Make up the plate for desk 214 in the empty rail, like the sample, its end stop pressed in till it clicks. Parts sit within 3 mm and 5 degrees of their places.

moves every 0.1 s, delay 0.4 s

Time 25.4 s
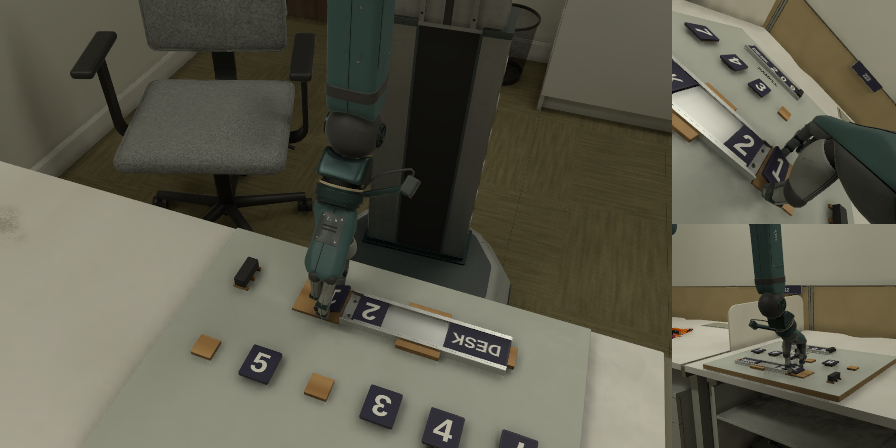C545 R497659378499600500463500407029t515516624i515575626m506544564e511520419

R498498501497501501500t500494500m500500506
R495496501494501503500m500500506
R491492502489502505500
R488489502485503507500
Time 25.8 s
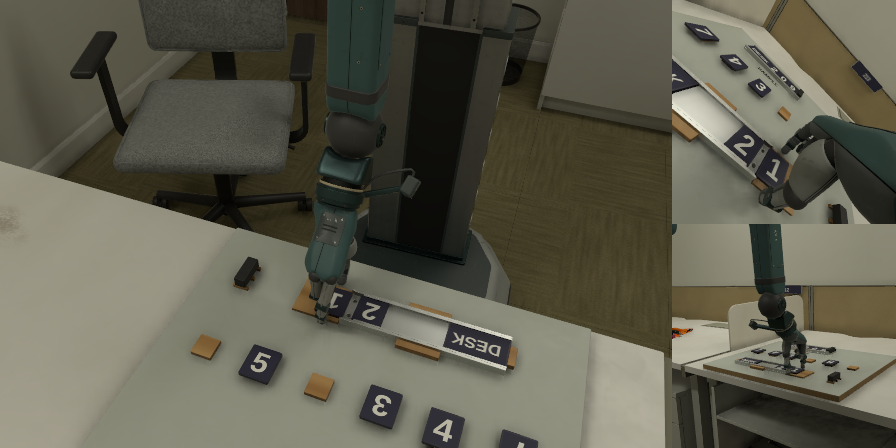C545 R497659378499600500462499407047t515504624i515589626m506543568e511520420

R487489503482503508500m500500501
R487490502481503509500
R488493499481503509500
R489495496481502509500
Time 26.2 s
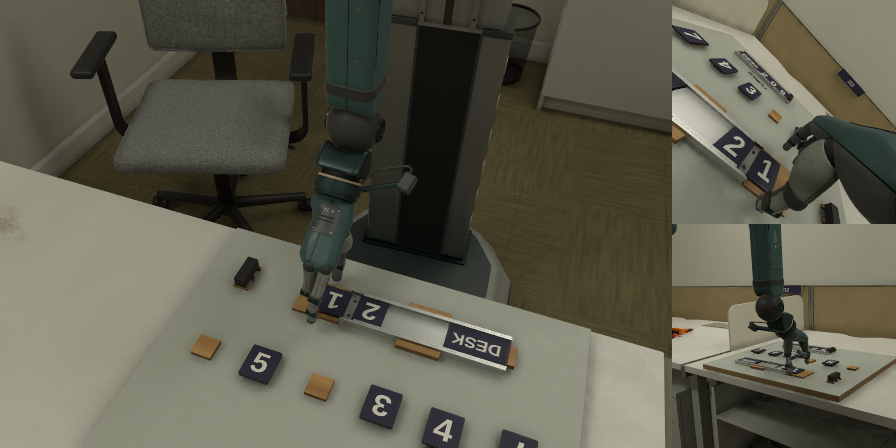C545 R494656378492599485461483410049t515503624i515590626m506543573e509521420

R490499495484502508500
R493502495488501506500
R496504496492501504500
R498504497
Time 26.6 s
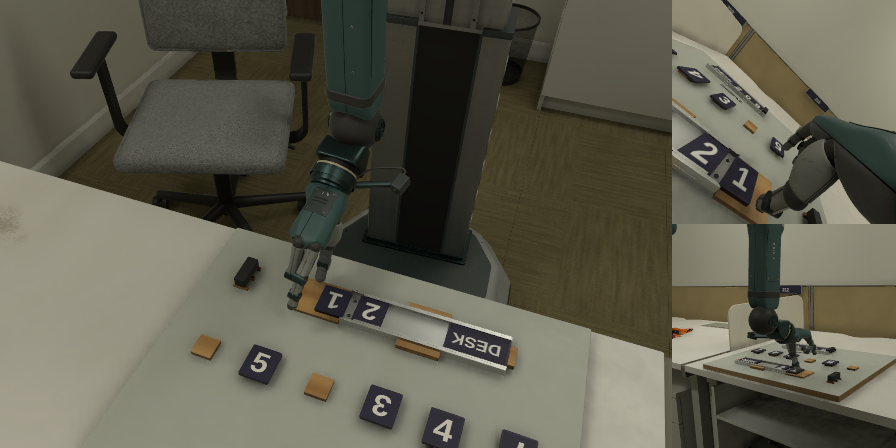C545 R488652377480589459461455420048t515503624i515590626m506543574e506530422

hold
R500501500500500500500
hold
hold
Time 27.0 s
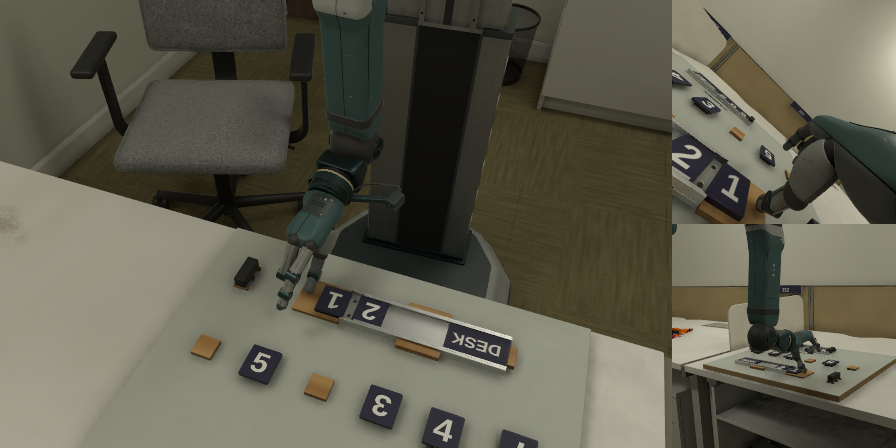C545 R486653374474582449464443426048t515503624i515590626m506543574e506537423

R504501498500499500500
R508501497500498500500t501499500
R512501495500497500500
R516501494500496500500t502498500
R518501493500496500500
R518501493500496500500
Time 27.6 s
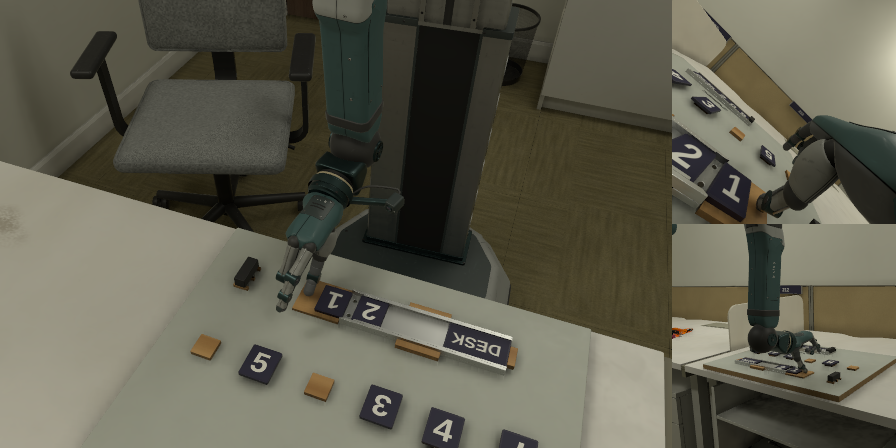C545 R487653374475582449464443426047t514504624i515590626m506543574e507538422

R519501493500496500500t503497500
R518501493499496500500
R516501494499497500500
R512501496500498499500t503496500
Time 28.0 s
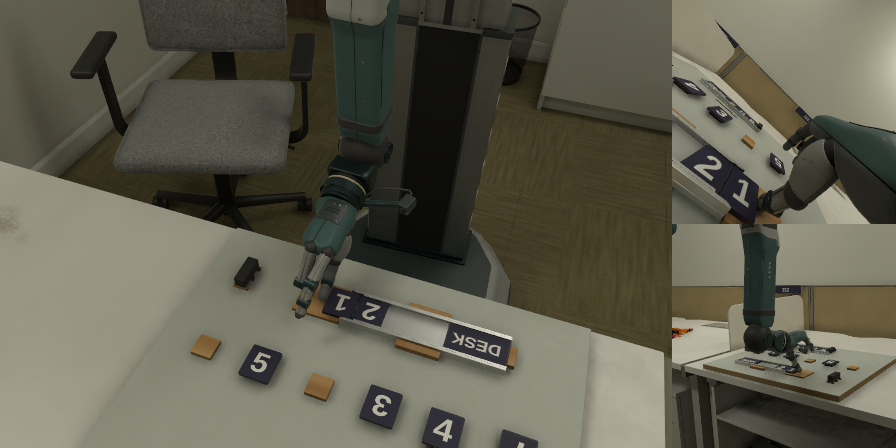C545 R493653371477582448469443424047t514505624i515590626m506543574e511538420

R507501497500499499500
hold
hold
R500501500
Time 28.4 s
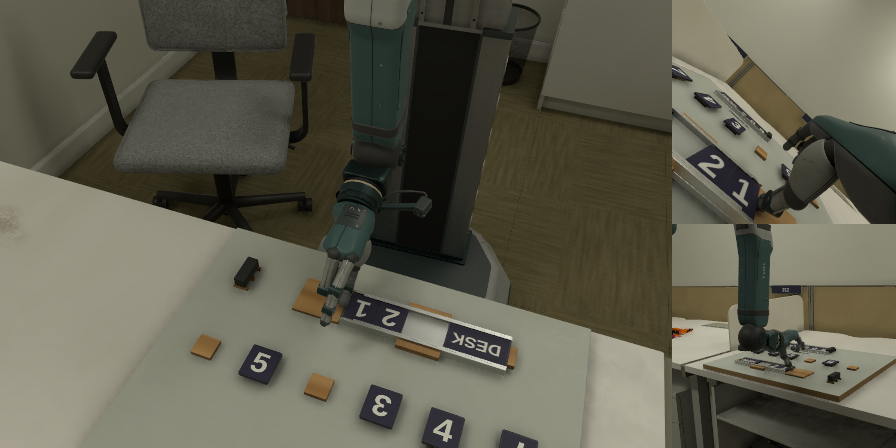C545 R500653369480582446473443423047t515504625i515590626m506543574e515538419

Rt503497499
R499498500
R499494500500500500500
R501491496501500499500t500499500
R505491490503499496500t498502501
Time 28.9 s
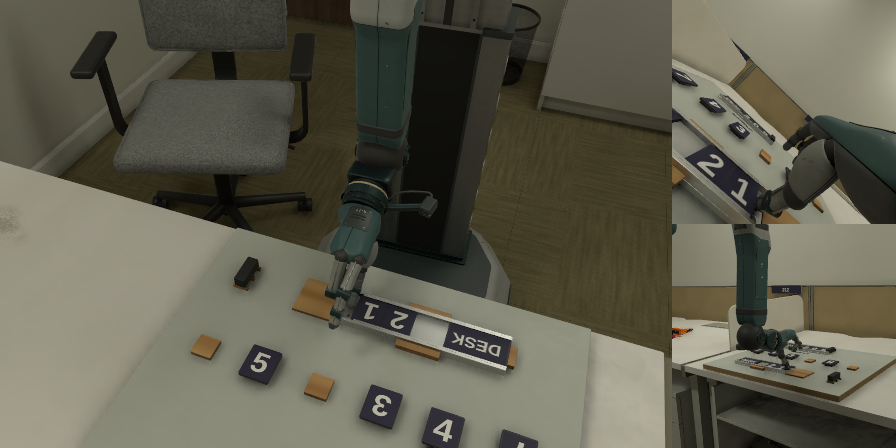C545 R502653368481582446473443422049t515503624i515590626m506543574e515538419

R510492482506498494500
R515495475508498492500
R520499468511498490500t499501500
R524503464513498489500
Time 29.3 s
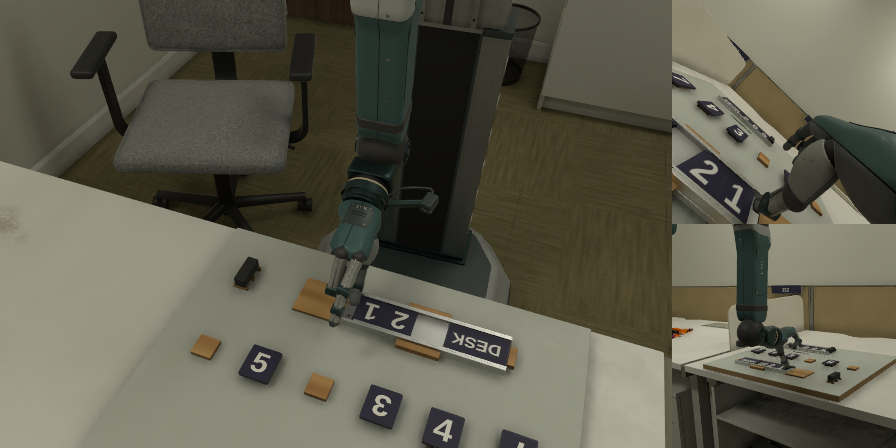C545 R503650366483584448472445421051t517501624i515590626m506543574e516533418

R527505462513498489500
R527506461513499489500
R527505461514499490500
R527505463514500491500
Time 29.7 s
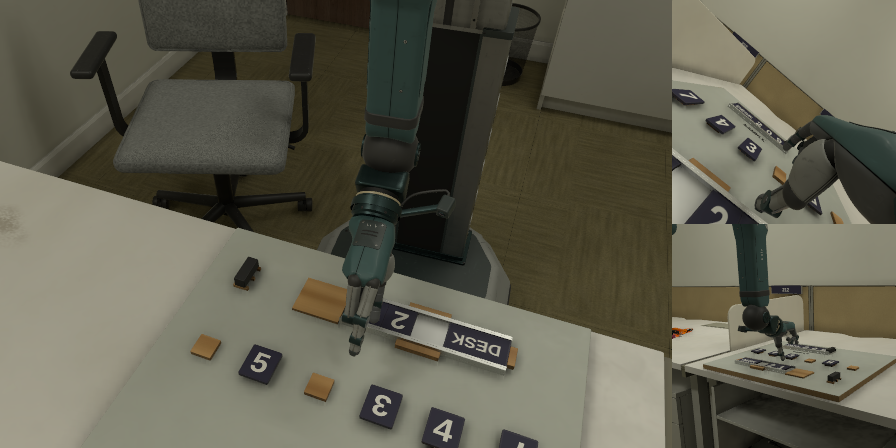C545 R511650354497592461468462413049t515503625i515590626m506543574e522526416

R525505468513500492500
R521505474511501494500
R514504481508501496500
R509503488505500497500
